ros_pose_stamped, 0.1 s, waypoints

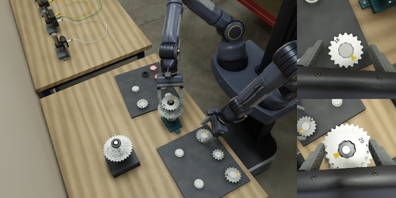R 507 -12 178, 22 45 -86, 90 -44 0, 82. L 414 139 58, 48 -25 -84, -46 -89 0, 86. Base. Camera 844 631 1123, -21 -58 -78, -90 44 -8
right_pose: {position: {x: 0.5068, y: -0.0117, z: 0.1784}, orientation: {x: -0.819, y: -0.511, z: -0.222, w: 0.138}}
right_gripper: {position: 0.0817}
left_pose: {position: {x: 0.4144, y: 0.1392, z: 0.0579}, orientation: {x: 0.933, y: -0.228, z: 0.271, w: 0.067}}
left_gripper: {position: 0.0859}
base: {forward: 0.0000, left: 0.0000, turn_left: 0.000}

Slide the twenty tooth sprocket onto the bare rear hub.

right_pose: {position: {x: 0.5056, y: -0.0126, z: 0.1720}, orientation: {x: -0.821, y: -0.507, z: -0.223, w: 0.137}}
right_gripper: {position: 0.0721}
left_pose: {position: {x: 0.4143, y: 0.1393, z: 0.0584}, orientation: {x: 0.933, y: -0.228, z: 0.271, w: 0.067}}
base: {forward: 0.0001, left: 0.0003, turn_left: 0.000}
